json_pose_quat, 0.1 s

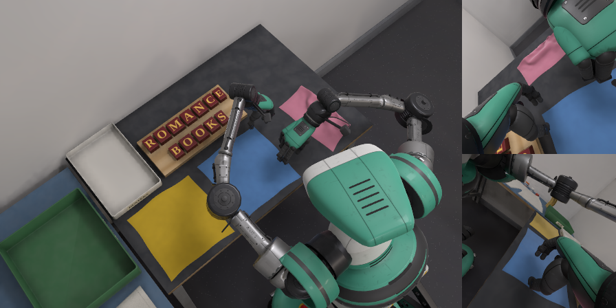R 428 -47 84, 0 24 -97, 2 97 24, 46, tips 15 16 124, 24 77 125, 6 77 125, -10 41 66, -21 39 60. L 589 -48 85, -1 25 -97, 2 97 25, 45, tips 15 -17 124, 23 -77 126, 6 -77 125, -10 -40 66, -22 -39 59. Base. Camera -13 499 1520, 36 -25 -90, -63 -77 -4
{"right": {"position": [0.428, -0.047, 0.084], "rotation": [0.000, 0.008, 0.992, 0.123], "gripper": 0.046, "thumb": [0.015, 0.016, 0.124], "index": [0.024, 0.077, 0.125], "middle": [0.006, 0.077, 0.125], "ring": [-0.010, 0.041, 0.066], "little": [-0.021, 0.039, 0.060]}, "left": {"position": [0.589, -0.048, 0.085], "rotation": [0.005, -0.008, -0.992, -0.127], "gripper": 0.045, "thumb": [0.015, -0.017, 0.124], "index": [0.023, -0.077, 0.126], "middle": [0.006, -0.077, 0.125], "ring": [-0.010, -0.040, 0.066], "little": [-0.022, -0.039, 0.059]}, "base": [0.000, 0.000, 0.000]}

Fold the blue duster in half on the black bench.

{"right": {"position": [0.428, -0.050, 0.084], "rotation": [0.001, 0.008, 0.992, 0.124], "gripper": 0.045, "thumb": [0.015, 0.017, 0.124], "middle": [0.006, 0.078, 0.125]}, "left": {"position": [0.588, -0.050, 0.085], "rotation": [0.004, -0.008, -0.992, -0.129], "gripper": 0.046, "little": [-0.021, -0.039, 0.059]}, "base": [0.000, 0.019, -0.001]}
